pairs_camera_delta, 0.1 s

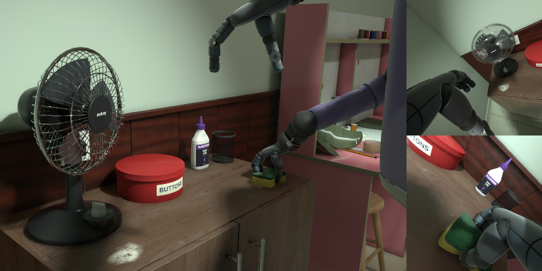R 196 123 1194, -2 97 24, -75 -18 64, 42, tips 17 8 106, 26 65 107, 7 65 107. L 69 -115 631, -2 97 24, 100 1 6, 83, tips 17 11 104, 26 -92 107, 7 -92 107. Camera 1225, 2 -97 -24

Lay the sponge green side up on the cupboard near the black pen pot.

R: position x=+3 y=-3 z=+17 rotation rx=+0.1 ry=+0.2 rz=-0.3 grip=-17 thumb thumb_x=+0 thumb_y=+8 thumb_z=+0 index index_x=+0 index_y=-5 index_z=-1 middle middle_x=+0 middle_y=-3 middle_z=-1 | L: position x=+0 y=+0 z=+0
